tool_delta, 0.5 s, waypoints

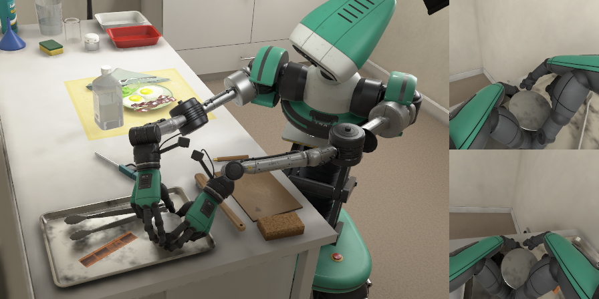R -87 874 1015, 35 93 -7, -19 0 -98, 96, tips 15 -9 124, 24 102 125, 6 102 125, -10 40 66, -22 39 59. L -80 905 1016, -72 70 2, 1 -1 100, 67, tips 15 -6 126, 23 -88 127, 6 -88 125, -10 -40 61, -21 -40 55. Camera 933, 4 54 84, 100 -7 0

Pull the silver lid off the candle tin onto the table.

R500499498500499499499t500500500i500500500m500500500r500500498l500500500 L500500500499501499485t501474498i500507500m500517497r500499496l500499496
